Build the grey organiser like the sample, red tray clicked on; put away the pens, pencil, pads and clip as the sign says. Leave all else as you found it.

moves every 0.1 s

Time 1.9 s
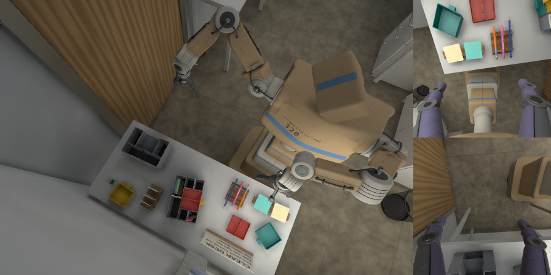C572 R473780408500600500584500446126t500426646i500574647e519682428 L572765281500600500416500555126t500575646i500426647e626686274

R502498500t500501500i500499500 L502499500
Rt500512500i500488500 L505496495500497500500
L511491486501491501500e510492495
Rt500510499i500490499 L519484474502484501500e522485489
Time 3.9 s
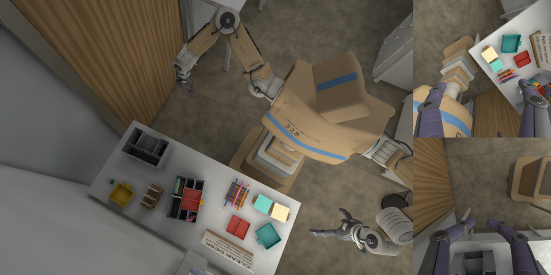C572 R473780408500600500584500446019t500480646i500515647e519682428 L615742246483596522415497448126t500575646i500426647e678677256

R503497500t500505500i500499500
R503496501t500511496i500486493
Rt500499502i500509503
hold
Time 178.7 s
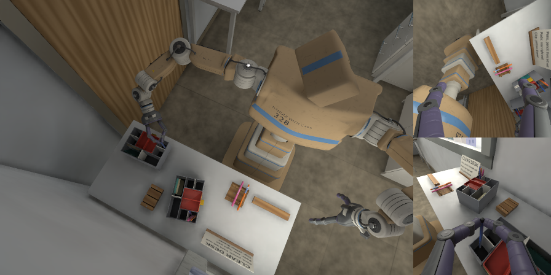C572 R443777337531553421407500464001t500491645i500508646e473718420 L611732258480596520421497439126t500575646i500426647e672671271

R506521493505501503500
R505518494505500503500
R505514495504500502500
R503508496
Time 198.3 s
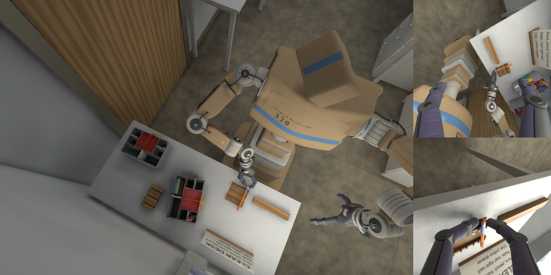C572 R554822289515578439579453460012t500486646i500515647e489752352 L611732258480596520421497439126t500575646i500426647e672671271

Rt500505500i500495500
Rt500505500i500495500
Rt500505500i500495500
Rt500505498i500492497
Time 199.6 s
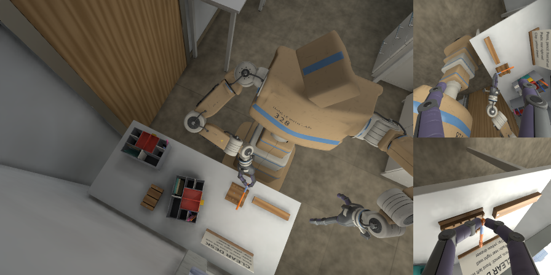C572 R551813289516578439579453460001t500492645i500510646e486747352 L611732258480596520421497439126t500575646i500426647e672671271

R458455503
R453456507
R451457510502502499500
R452458511504505498500
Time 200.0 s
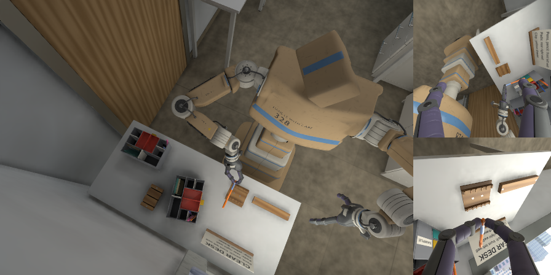C572 R532795291515578439578453459001t500492645i500510646e474730363 L611732258480596520421497439126t500575646i500426647e673671271

R451458513509511497500
R452460515512516495500
R451460517514521492500
R452462518514523490500e496469521
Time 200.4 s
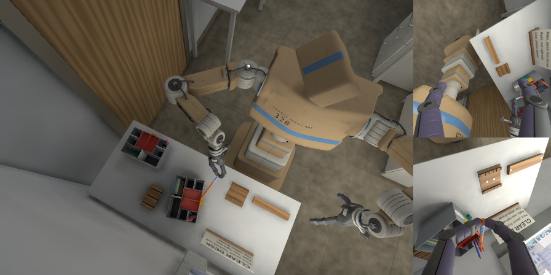C572 R513781297511584447567455441001t500492645i500510646e469715374 L611732258480596520421497439126t500575646i500426647e672671270

R450463520513525488500e498472523
R450465521512527487500e499473524
R450467523510528484500e501474527
R449467525508530482500e502477529
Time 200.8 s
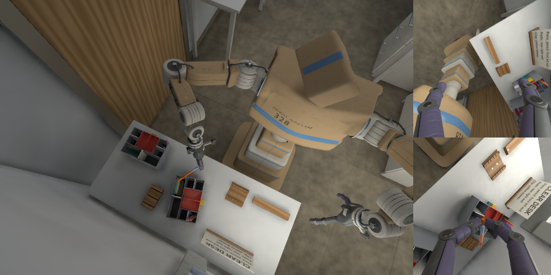C572 R489765306510591460526459413001t500492645i500510646e468704385 L611732258480596520421497439126t500575646i500426647e672671271

R449470527506531480500e503482529
R452475527504531479500e504486525
R452479528501531477500e503495523
R455484529499530476500e500508518
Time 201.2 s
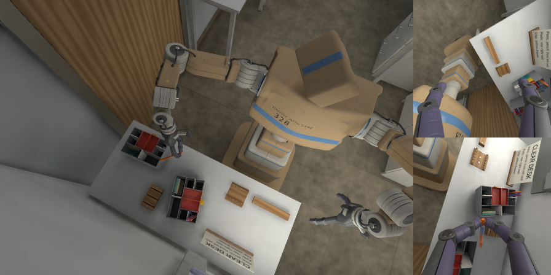C572 R468754318522588458472465411001t500492645i500510646e470699398 L611732258480596520421497439126t500575646i500426647e672671271

R458490530496529475500e499514516
R463495529494527475500e500514517
R466501529492526475500
R470507530490525475500
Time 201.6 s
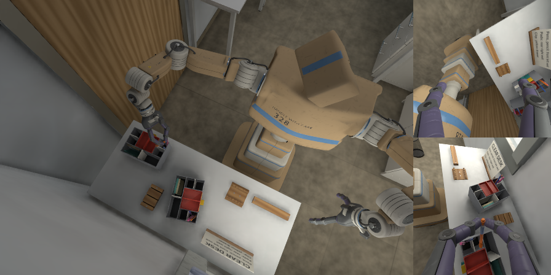C572 R451752330533573440428478434001t500492645i500510646e470706406 L611732258480596520421497439126t500575646i500426647e672671271

R474514530487524474500
R478520528486522476500
R485523520490516483500
R494521511494508491500
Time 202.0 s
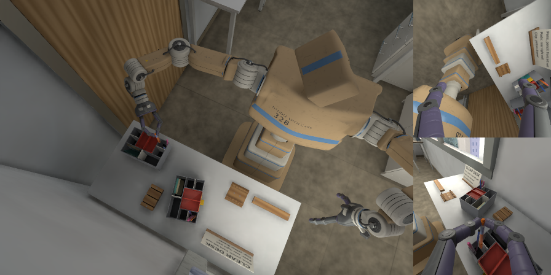C572 R441759340532550419408498462001t500492645i500510646e472716417 L611732258480596520421497439126t500575646i500426647e672671271

R500513504497503496500i500470482
hold
R502498500500501501500
hold
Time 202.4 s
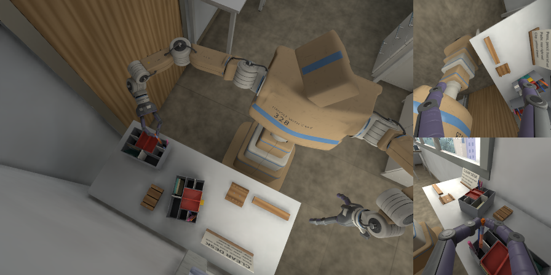C572 R440763341532546417407500464001t500492645i500510646e473718419 L611732258480596520421497439126t500575646i500426647e672671271

hold
hold
hold
hold
R503497500
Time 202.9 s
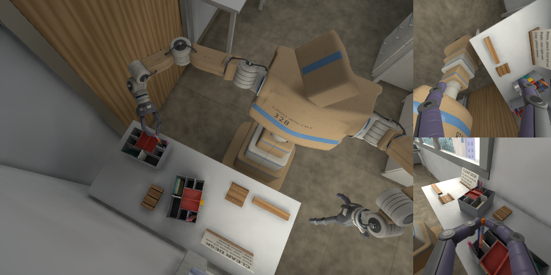C572 R440763341531547417406500465001t500492645i500510646e473718420 L611732258480596520421497439126t500575646i500426647e672671271

hold
R502498501
hold
hold
R502509500501500499500
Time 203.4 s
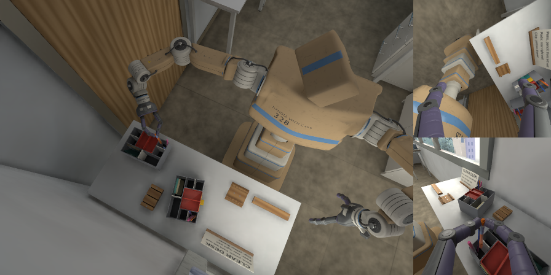C572 R440763341531547417406500465001t500492645i500510646e473718420 L611732258480596520421497439126t500575646i500426647e672671271

R501521499
R498531499501500498500
R496536499501500497500
R496531500501500497500
